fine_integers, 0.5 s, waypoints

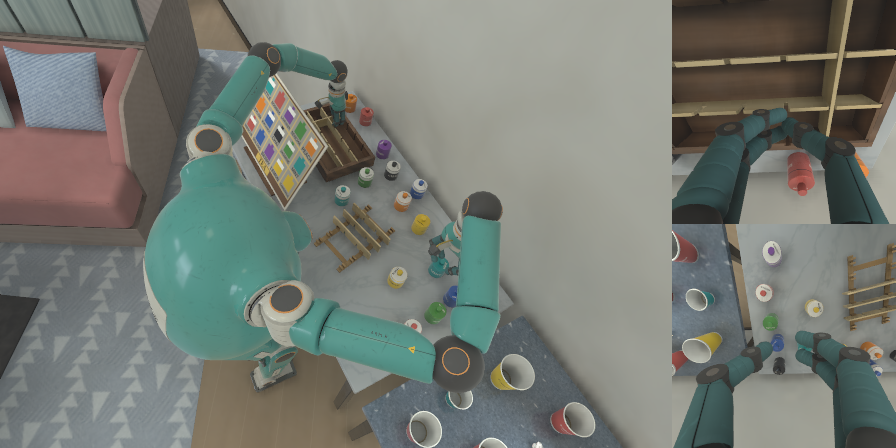R 439 -265 1108, -1 -1 -100, 0 100 -1, 25, tips 0 -21 145, 12 20 147, -12 20 147. L 565 476 866, 9 -1 -100, 12 99 1, 0, tips 0 6 144, 12 -5 146, -12 -3 146. Base. Camera -72 -479 1970, 32 42 -85, 87 -48 9
43937,-26464,110808,-3,-31327,180,2459,0,-2126,14534,1151,2043,14668,-1152,2043,14668,56495,47601,86613,1857,30423,-2,0,0,606,14404,1151,-495,14559,-1152,-292,14600,0,0,0

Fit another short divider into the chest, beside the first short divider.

43954,-26435,110862,0,-31345,177,2457,0,-2178,14475,1151,2084,14694,-1152,2084,14695,52204,28150,87501,10961,29084,-635,2041,0,2006,14504,1152,-1795,14659,-1151,-1792,14700,6,-2,1
